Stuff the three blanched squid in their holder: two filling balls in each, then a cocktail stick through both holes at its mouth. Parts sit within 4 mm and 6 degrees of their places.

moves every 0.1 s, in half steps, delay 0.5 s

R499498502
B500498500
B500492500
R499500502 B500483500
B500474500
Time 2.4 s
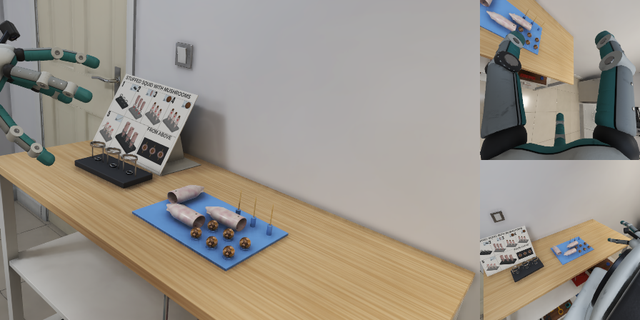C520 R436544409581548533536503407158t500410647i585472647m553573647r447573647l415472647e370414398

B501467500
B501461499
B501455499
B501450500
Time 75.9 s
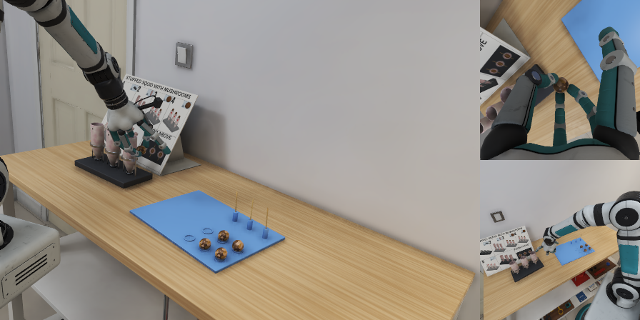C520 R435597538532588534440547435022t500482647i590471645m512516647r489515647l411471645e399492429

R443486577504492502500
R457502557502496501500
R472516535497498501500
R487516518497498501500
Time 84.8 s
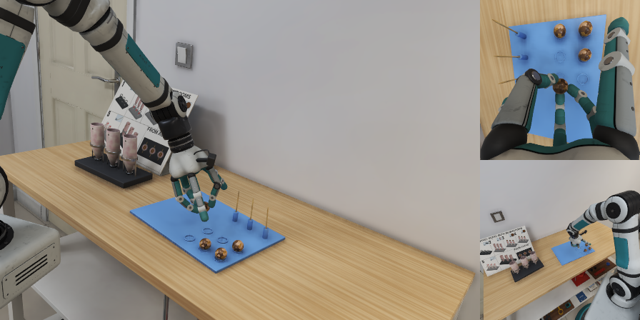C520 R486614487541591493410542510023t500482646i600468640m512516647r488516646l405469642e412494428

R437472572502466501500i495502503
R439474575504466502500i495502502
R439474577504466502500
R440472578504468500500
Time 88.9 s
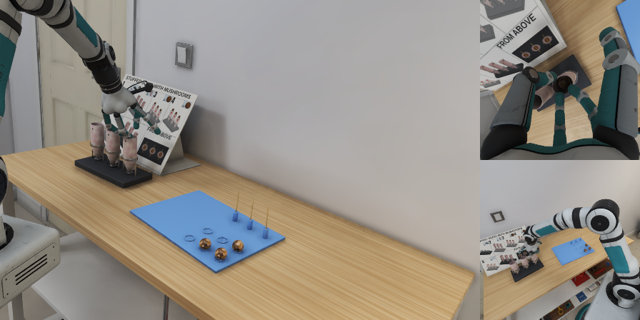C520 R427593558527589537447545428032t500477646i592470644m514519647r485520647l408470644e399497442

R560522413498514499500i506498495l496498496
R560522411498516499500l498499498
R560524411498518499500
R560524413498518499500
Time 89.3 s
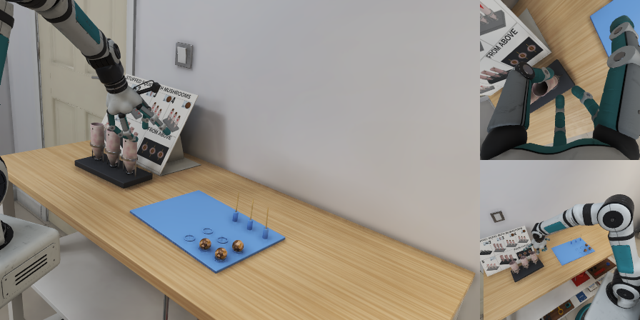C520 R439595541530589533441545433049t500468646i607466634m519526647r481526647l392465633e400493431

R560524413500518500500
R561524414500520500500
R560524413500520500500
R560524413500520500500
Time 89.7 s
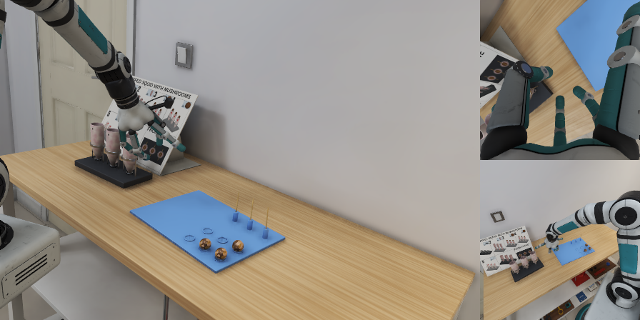C520 R452600522534589529434545440050t500467646i612464630m519527647r481526647l387463629e401491422

R560524413500522500500
R559524415500524500500
R559522415501524498500
R560524413501524498500
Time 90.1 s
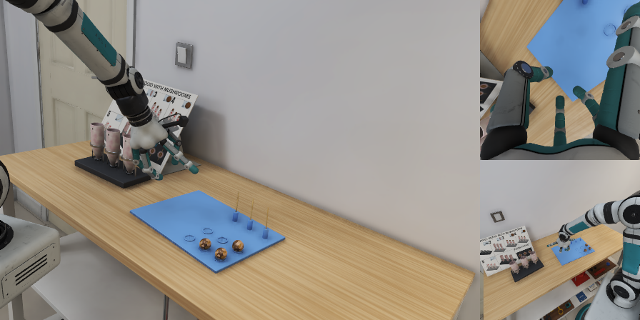C520 R464605506537590524427544448050t500467646i612464630m519527647r481526647l387463629e401490417

R560526413500524500500
R554528424499522502500
R539532446499516502500
R522532468499508502500
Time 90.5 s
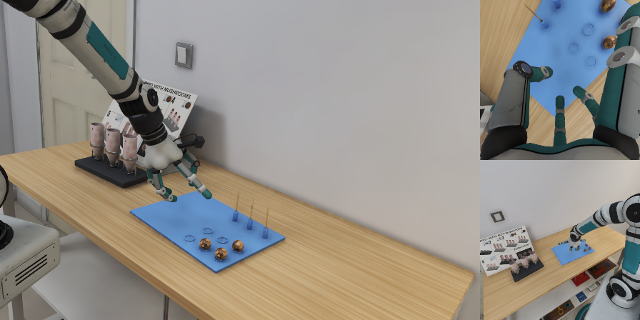C520 R479611485541589518418545464050t500467646i612464630m519527647r481526647l387463629e403490414

R510522483497504501500
R506510492497502501500
R503504495499502502500
R502502496
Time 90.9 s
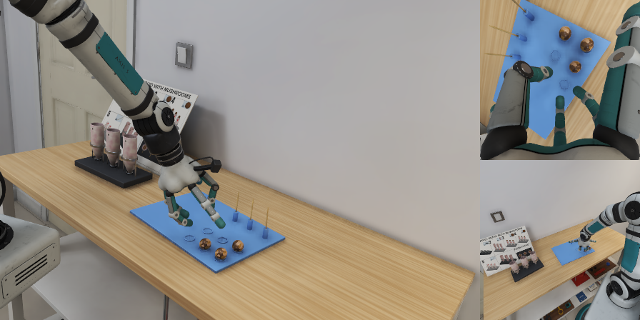C520 R490617470542590513413544476050t500467646i612464630m519527647r481526647l387463629e408490415

hold
hold
hold
hold
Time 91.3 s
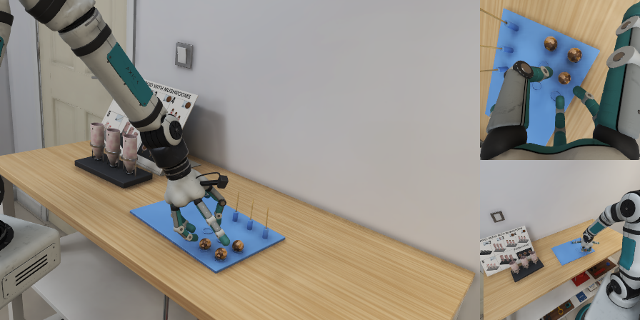C520 R492622467541591510412542478050t500467646i612464630m519527647r481526647l387463629e411491417

hold
R497498501
hold
R500500500
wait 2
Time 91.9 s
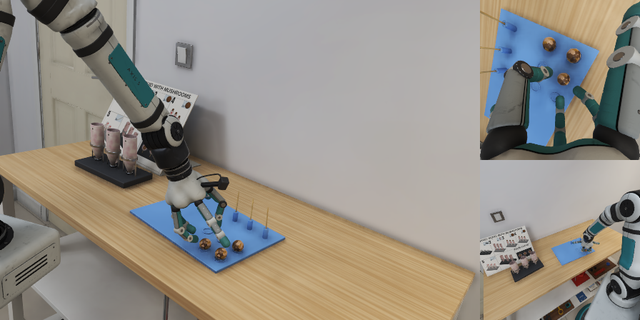C520 R492622466541591510412542479050t500467646i612464630m519527647r481526647l387463629e411491417

R504518497t500502500m498498500r501498500
R506538496t500505500m496495500r503495500
R506540496t500509500m494492500r505493500
R503530499t500510500m493490500r507491500
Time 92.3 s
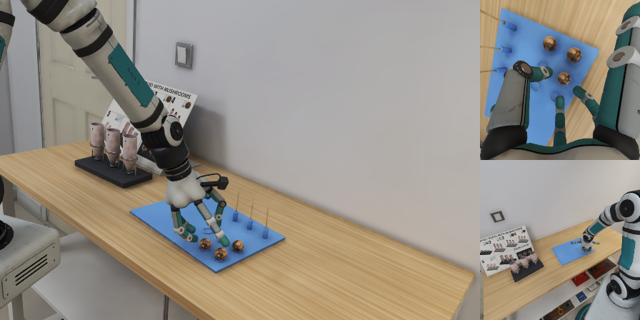C520 R492622467541591510412542479050t500467646i612464630m519527647r481526647l387463629e411491417

R498514499t500511500m493490500r507490500
Rt500511500r507490499
Rt500505500m497495499r503495499
R501500498t500502499r502497498
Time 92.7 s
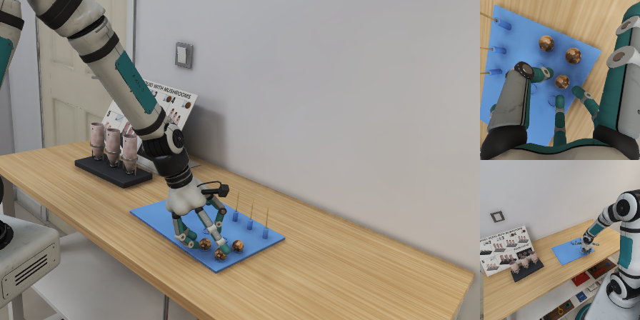C520 R493628466541591510412542478041t500472646i612464630m516523647r483523647l387463629e416493421

Rt500504496i499500500m496494496r504495496l503501503
Rt500508495i496501504m494492495r506493495l506502505
R501494498t500509495i493502506l506502505
R499462502t500507496i493502505m496494496r505495496l506502505
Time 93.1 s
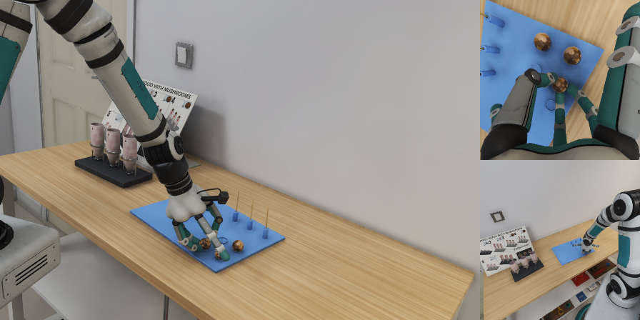C520 R493630466541591510412542479024t500481648i612464630m511516648r488516648l387463629e417493422

R490432511499498497500i494502505r504495497l506502505
R465432532498490499500t500506497i494502504m497495497r503496498l506502505
R444448553500482500500i494502504l506502504
R433462565500480500500t500507497i496501502m496495497l506502504
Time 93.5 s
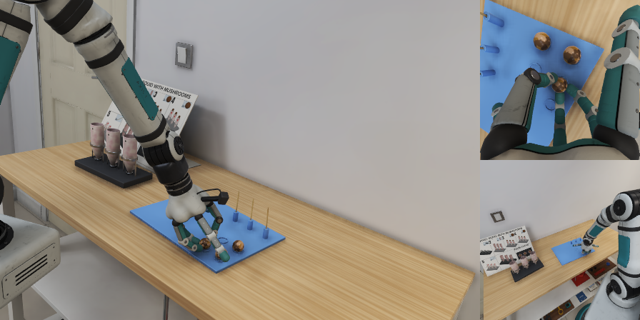C520 R493629466541591510412542479022t500481646i607465635m511515647r489515647l393465634e417493422

R430470571500478500500t500508496i496501503m495494496r504495497l506502504
R430474573500478500500t500509496i495502503m495493496r504494497l506502504
R430474573500478500500l505502503
R429476574500478500500i500501500
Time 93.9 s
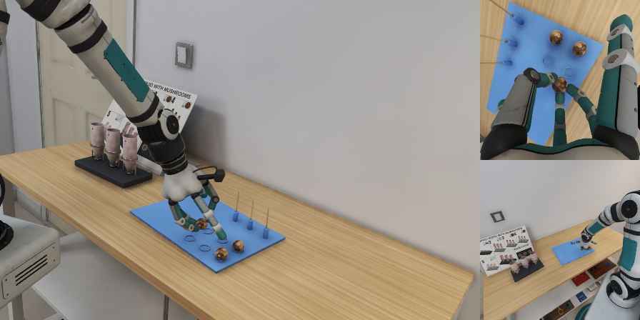C520 R486617473541590513414543472022t500480646i600468640m511515647r489515647l398467638e406490415

R429476574500478500500i499500500
R430476575500480500500i499500500l502501501
R432478576500480500500
R432478576500480500500i497501501l502501501
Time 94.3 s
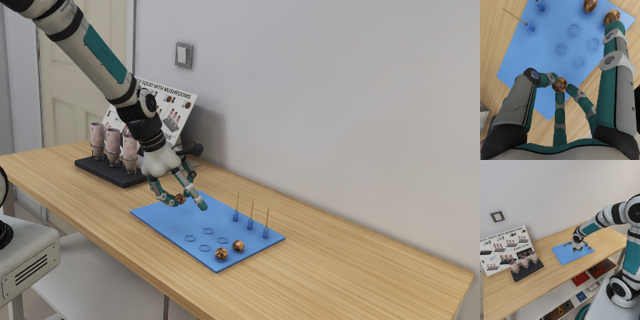C520 R469610491539590519421543457022t500481646i594470644m511515647r489515647l406469643e400489413

R432478576500482500500
R434478577502484501500i497501501l502500501
R434480577502484501500
R434480577502484501500
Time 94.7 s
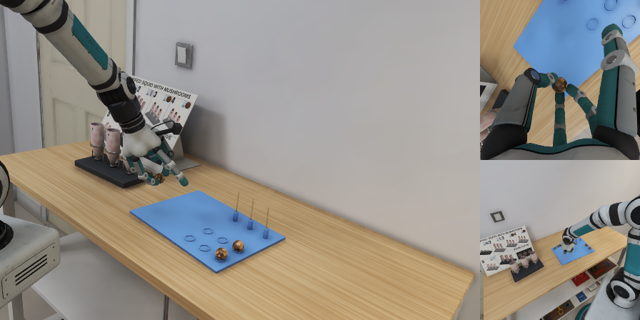C520 R453605508537590524429544445022t500481646i593470644m511515647r489515647l408470644e399489415

R436480578502486501500
R438480579502488501500
R438480579502490501500
R438480579503490499500
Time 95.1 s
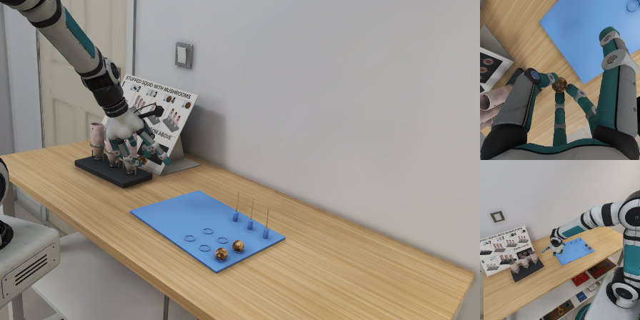C520 R438600525534590529437544437022t500481646i589471645m511515647r489515647l409470645e398490421

R438482579504490500500
R438482579504492502500
R439482580504492502500
R441484581506494501500
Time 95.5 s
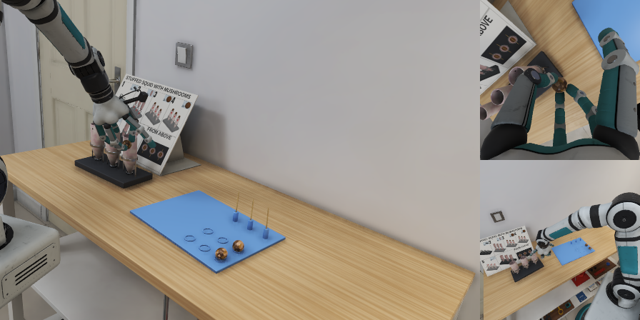C520 R425597541532589532442545432022t500481646i589471645m511515647r489515647l410470645e397493431

R441484581506494501500
R441486581506494501500
R443490577506496501500
R457504557
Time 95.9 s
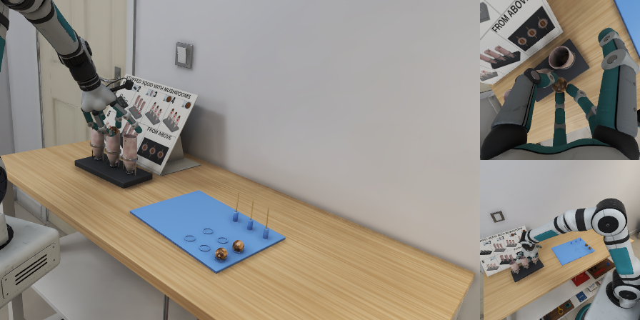C520 R410593559529589535446546429022t500481646i589471645m511515647r489515647l410470645e394497443

R475518534499500502500
R490518517
R496510509500500500500
R496502503
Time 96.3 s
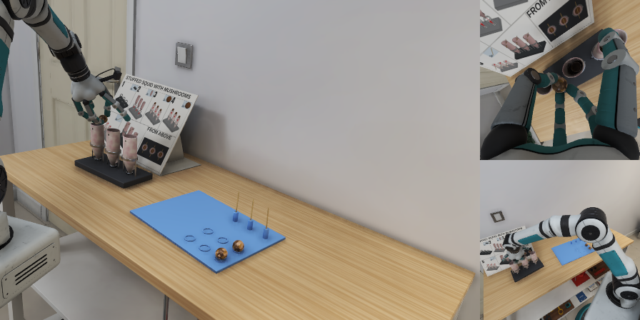C520 R396591579528588540449548429022t500481646i589471645m511515647r489515647l410470645e389505455

R498500499
hold
hold
Rt500509495m496494496
